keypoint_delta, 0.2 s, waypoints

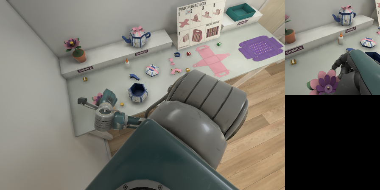R -222 615 269, -56 78 27, 43 0 90, 38, tips 15 10 125, 15 83 126, 6 44 73, -10 40 65, -21 39 59. Base. Head -50 65. Camera 804, 0 91 42, 100 0 0

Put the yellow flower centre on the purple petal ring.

R528484488500492532508492516t500499500i500500500m500500500l501500500 B500500500
